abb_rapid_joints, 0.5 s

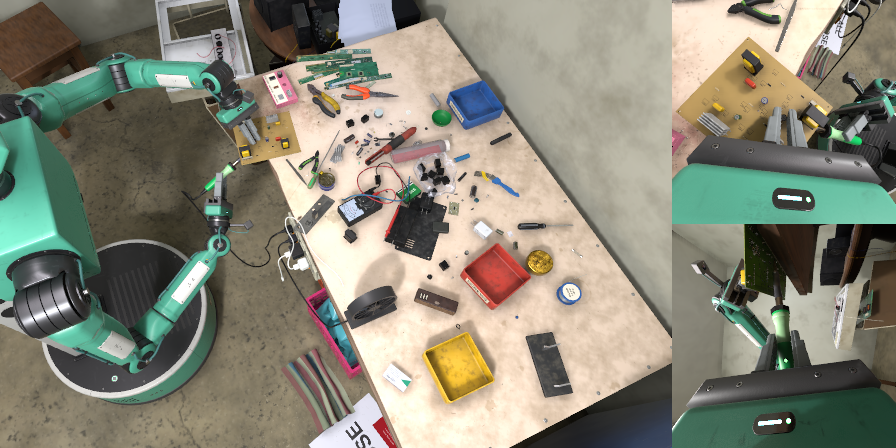R joints -1 4 -32 96 -58 34 -30, 488 108 689, 42 84 33, 26 24 -93, 21. L joints 51 40 -47 103 -104 79 -21, 620 146 768, 20 -51 -84, -93 -36 0, 10. Torso joints 454. Base. Camera 462 -754 1997, 19 39 -90, 91 -42 1
T_ROB_R: MoveAbsJ [-0.5,3.5,-31.8,96.4,-57.6,34.2,-30.4], vmax, fine, tool0;
T_ROB_R: g_MoveTo 21.1;
T_ROB_L: MoveAbsJ [51.1,40.1,-47.0,103.0,-104.1,78.5,-20.8], vmax, fine, tool0;
T_ROB_L: g_MoveTo 9.6;
Set_torso [454.3];
Set_base [0.0,0.0,0.0];

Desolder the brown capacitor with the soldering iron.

T_ROB_R: MoveAbsJ [-0.5,3.5,-31.9,96.5,-57.6,34.1,-30.3], vmax, fine, tool0;
T_ROB_R: g_MoveTo 0.0;
T_ROB_L: MoveAbsJ [51.3,40.1,-46.9,103.1,-104.0,78.6,-20.7], vmax, fine, tool0;
T_ROB_L: g_MoveTo 6.8;
Set_base [0.0,-0.1,0.0];
